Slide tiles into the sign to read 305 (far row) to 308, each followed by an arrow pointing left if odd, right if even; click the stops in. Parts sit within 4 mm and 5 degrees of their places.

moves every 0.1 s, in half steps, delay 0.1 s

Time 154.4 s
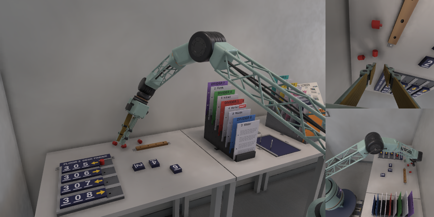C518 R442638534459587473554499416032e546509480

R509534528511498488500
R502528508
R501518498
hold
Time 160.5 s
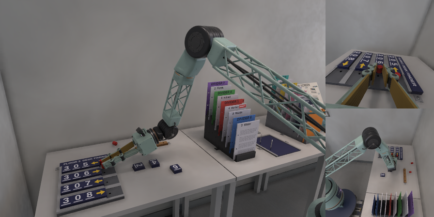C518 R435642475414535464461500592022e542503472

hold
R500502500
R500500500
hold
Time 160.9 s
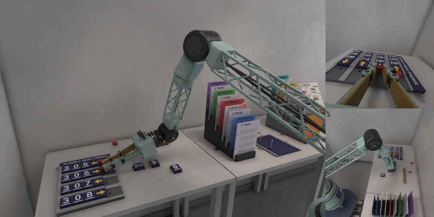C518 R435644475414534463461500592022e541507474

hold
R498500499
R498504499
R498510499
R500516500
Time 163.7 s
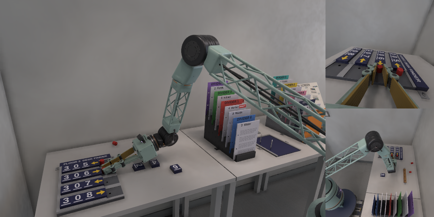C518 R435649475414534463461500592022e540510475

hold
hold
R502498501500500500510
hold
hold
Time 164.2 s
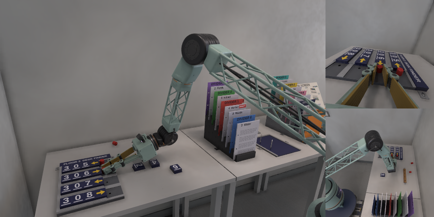C518 R435649475414535463461500592022e540510474

hold
hold
hold
R498494499
R498480499
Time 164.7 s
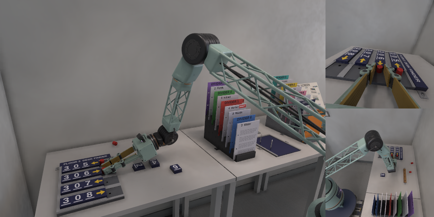C518 R435648475414535463461500592033e540510474

R500464504
R501456510500502496500
R498460531497504485500
R493472560493510468500
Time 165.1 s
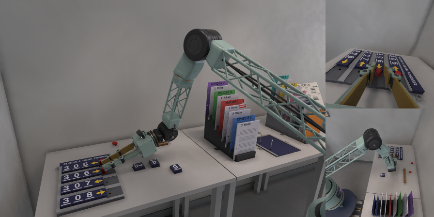C518 R435641476414537464462501592033e543502472

R490486585490514457500
R491490587493516457500
R492492586495520460500
R492492578497522461500
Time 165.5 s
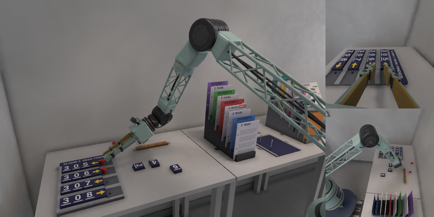C518 R433638490423554467470515594033e546496470

R494496570500524463500
R492498565502524464500
R493498563505526468500
R492500565506526469500
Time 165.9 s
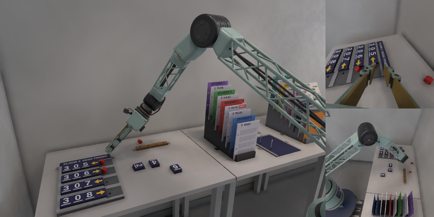C518 R432637507436573477491523597033e546493467

R493500563507528472500
R492500562507530472500
R493502560508530475500
R493504560510532476500
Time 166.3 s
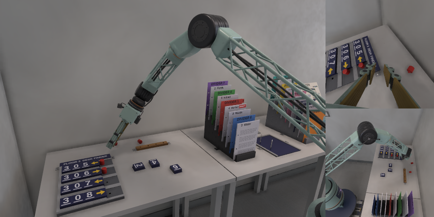C518 R431637520449585490514520597033e543494465

R493506563509532477500
R493506568510536478500
R494508575511540481500
R491506576515542483500
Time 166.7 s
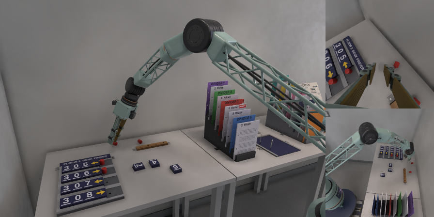C518 R429638533462592504538512592033e538500464

R494516570513538485500
R495528560512534486500
R498536540509524492500
R497532517
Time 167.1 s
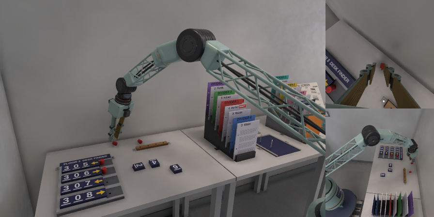C518 R428641547474595517560502580033e531510465

R501522503
R501510498503500499500
hold
hold
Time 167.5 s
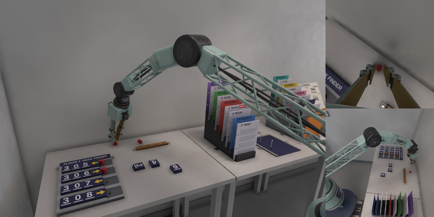C518 R428644548475595520562500578033e531511465

hold
hold
R501506498500502500500
R501510498
R501520498500502500500
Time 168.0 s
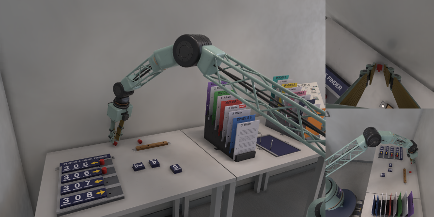C518 R428645548475595520563500578033e530511465

R500524500
R500522500
R500516500
hold
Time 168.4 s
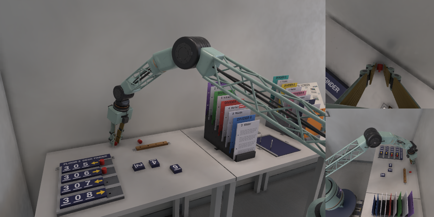C518 R428649548476595520563500577033e529513465

hold
hold
R500500500500500500467
hold
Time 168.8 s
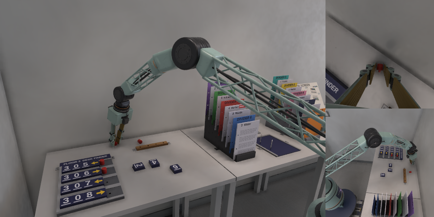C518 R428650548475595520563500577033e529513465

hold
hold
hold
hold
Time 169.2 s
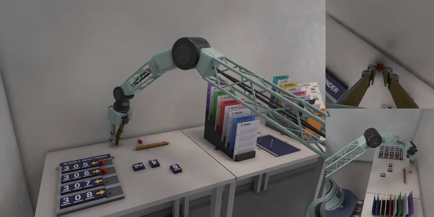C518 R428650548475595520563500577022e529513465

R500496500
R500482500
R500464500
R501444498
R504438493500494500500
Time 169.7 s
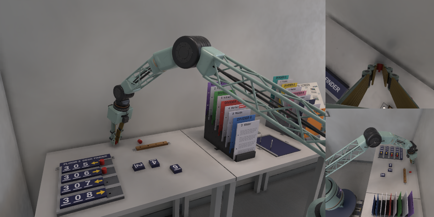C518 R428645548475595521563500577022e531510464

R518452464500478500500
R533480436500460500500
R543494414499448502500
R546498409497444501500
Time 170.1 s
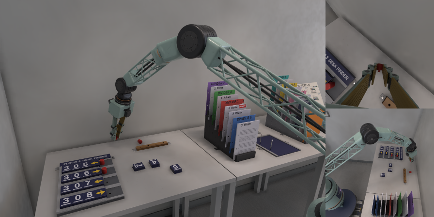C518 R431638541472594518552499586022e535500461

R548500405496442500500
R548500405495442497500
R547500407495442497500
R545504410495444497500
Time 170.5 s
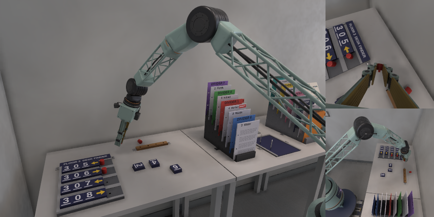C518 R442637520466594506510498599022e544485455

R541514417494448499500
R530524441494462499500
R514536471496480500500
R502544492
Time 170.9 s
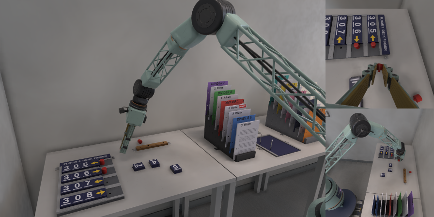C518 R449639506466594495481498598022e546482454

R500548500
R500540500
R500526500500500500500
R500514500
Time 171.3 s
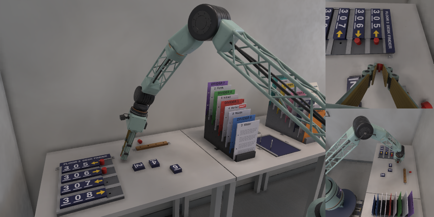C518 R450649505466594492478500597022e543488457

hold
hold
R500502500500500500510
hold
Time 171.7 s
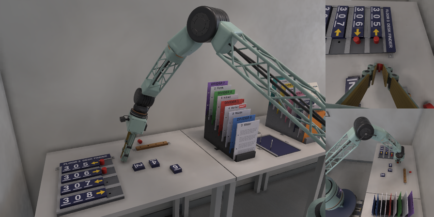C518 R450650505467594492477500597022e542488458

hold
hold
hold
R500496500502500497500
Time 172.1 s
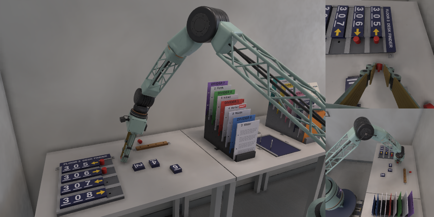C518 R450650505467594492477500597032e542488458

R498490499502500492500
R495490497503500483500
R492496498507500472500
R489502496509498461500
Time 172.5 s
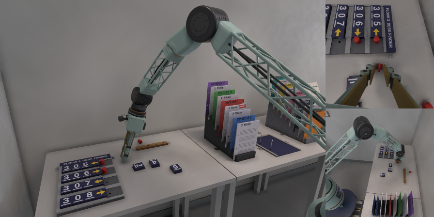C518 R449649505472596493477500597032e541488456

R488500497512498456500
R489502498514500452500
R489502498515500451500
R487502499514500448500
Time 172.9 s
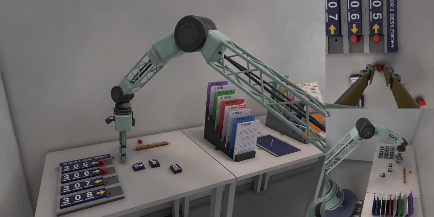C518 R447648504499600499476501597032e529498451

R488502497514498448500
R488504497515498451500
R490504497514498455500
R492506498512498459500
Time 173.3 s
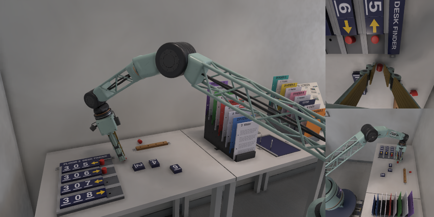C518 R445648504535593508476501597032e509527445

R493508496510498467500
R497512498508500475500
R499508497506500482500
R501508498
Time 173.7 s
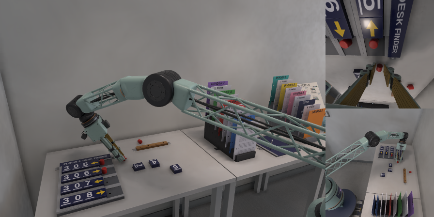C518 R443649504552585513476500597032e502545443

hold
hold
hold
hold
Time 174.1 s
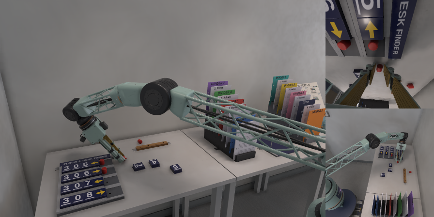C518 R443650504555582514475500597032e500550442

R500500500500500500468
hold
hold
hold
hold
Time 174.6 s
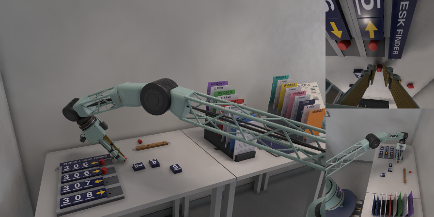C518 R443650504555582514475500597022e500550442

hold
R500494500
R500480500
R500462500
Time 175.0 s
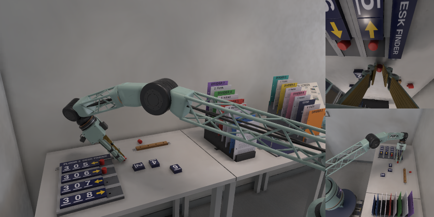C518 R443649504555582514475500597022e500549442

R500438500
R499432497499500502500
R499446490497498510500
R499472481495498516500
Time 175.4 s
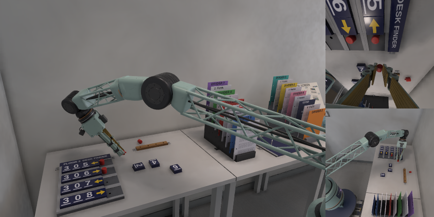C518 R443639503554583514475500597022e501543442

R499490474494498527500
R497498468491498532500
R500498463489498540500
R499500458487496543500
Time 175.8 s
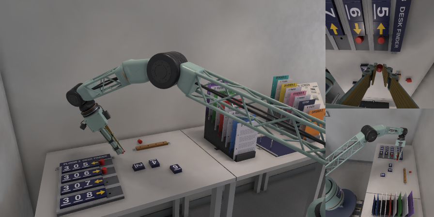C518 R443636498540591512473499596022e511515439

R501498454484496548500
R499498451482496552500
R499498446481496553500
R499498446481496553500
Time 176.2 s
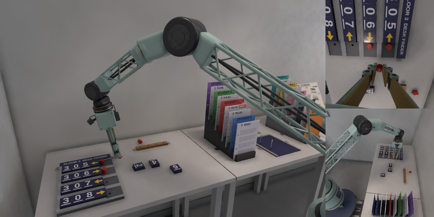C518 R443637488509600504470499595022e527489437

R498498448480496551500
R500496456481496545500
R499498465483496537500
R500500468485496533500
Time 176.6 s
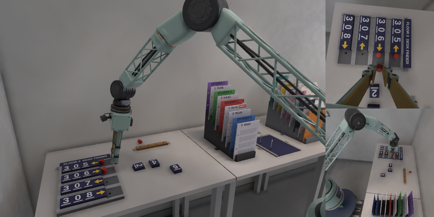C518 R443637479480598494468499595022e537478437

R498500471486496531500
R500500472486496529500
R499500474488496525500
R499500474488496525500
